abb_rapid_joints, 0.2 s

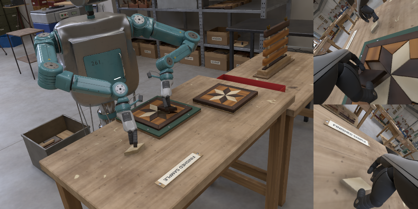R joints 85 14 -107 80 -137 70 -82, 572 -65 38, 0 0 -100, 97 -24 0, 30, tips 16 16 107, 16 78 108, 6 44 74. L joints 49 59 -71 128 32 -58 47, 408 185 47, 0 0 -100, -89 45 0, 21, tips 17 -22 107, 17 -71 108, 6 -45 63. Torso joints 339. Base. Camera 1538 -382 687, -82 37 -43, 46 88 -12
T_ROB_R: MoveAbsJ [85.3,13.8,-107.2,80.3,-137.0,69.5,-82.0], vmax, fine, tool0;
T_ROB_R: g_MoveTo 30.0;
T_ROB_R: Set_thumb [15.7,15.9,106.9];
T_ROB_R: Set_index [15.9,78.3,107.9];
T_ROB_R: Set_middle [6.0,43.6,74.0];
T_ROB_L: MoveAbsJ [48.7,59.5,-70.7,127.7,32.4,-58.4,46.6], vmax, fine, tool0;
T_ROB_L: g_MoveTo 21.1;
T_ROB_L: Set_thumb [17.2,-21.6,106.7];
T_ROB_L: Set_index [17.0,-70.7,108.1];
T_ROB_L: Set_middle [6.4,-44.7,62.7];
Set_torso [339.4];
Set_base [0.0,0.0,0.0];

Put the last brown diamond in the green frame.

T_ROB_R: MoveAbsJ [84.3,13.4,-107.6,79.2,-137.7,69.0,-81.4], vmax, fine, tool0;
T_ROB_R: g_MoveTo 29.8;
T_ROB_R: Set_thumb [15.6,15.1,107.1];
T_ROB_R: Set_index [15.9,78.4,108.0];
T_ROB_R: Set_middle [5.8,43.7,74.0];
T_ROB_L: MoveAbsJ [48.5,60.5,-70.6,126.9,34.5,-55.4,45.0], vmax, fine, tool0;
T_ROB_L: g_MoveTo 5.7;
T_ROB_L: Set_thumb [17.3,-26.2,105.2];
T_ROB_L: Set_index [18.0,-64.9,106.0];
T_ROB_L: Set_middle [6.4,-44.8,62.6];
Set_base [0.2,-0.1,0.0];
